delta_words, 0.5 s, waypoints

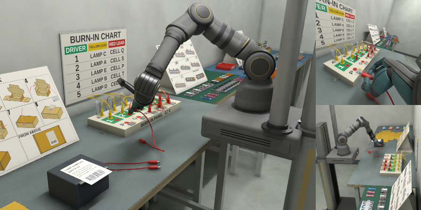R -79 372 1017, -50 81 30, 47 -3 88, 0, tips 15 32 90, 15 52 91, 5 38 52. Base. Camera 499, 1 32 95, 100 -2 0

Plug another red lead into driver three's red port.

R up 27 away 42 tipnear 4 ccw 21 tipright 12 close 1t502512493i502488494m500500500 B500500500
